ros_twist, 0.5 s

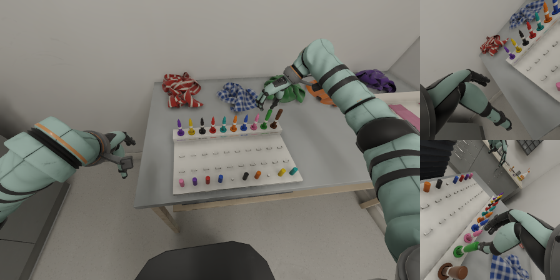R 587 -289 151, 0 0 -100, 4 100 0, 27, tips 13 19 105, 20 59 105, 6 60 106. L 399 169 177, 0 0 -100, -100 0 0, 81, tips 13 10 103, 18 -89 104, 3 -90 105. Base. Camera 151 -11 540, 61 -9 -79, -13 -99 2

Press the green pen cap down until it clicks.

right_twist: {linear: {x: 0.001, y: 0.004, z: -0.029}, angular: {x: 0.00, y: 0.00, z: 0.00}}
right_gripper: {position: 0.028}
right_thumb: {thumb_x: 0.000, thumb_y: 0.000, thumb_z: 0.000}
right_index: {index_x: 0.000, index_y: 0.000, index_z: 0.000}
right_middle: {middle_x: 0.000, middle_y: 0.000, middle_z: 0.000}
left_twist: {linear: {x: -0.001, y: 0.001, z: 0.000}, angular: {x: 0.00, y: 0.00, z: 0.00}}
left_gripper: {position: 0.081}
left_thumb: {thumb_x: 0.000, thumb_y: 0.000, thumb_z: 0.000}
left_index: {index_x: 0.000, index_y: 0.000, index_z: 0.000}
left_middle: {middle_x: 0.000, middle_y: 0.000, middle_z: 0.000}
cmd_vel: {linear: {x: 0.000, y: 0.000}, angular: {z: 0.000}}
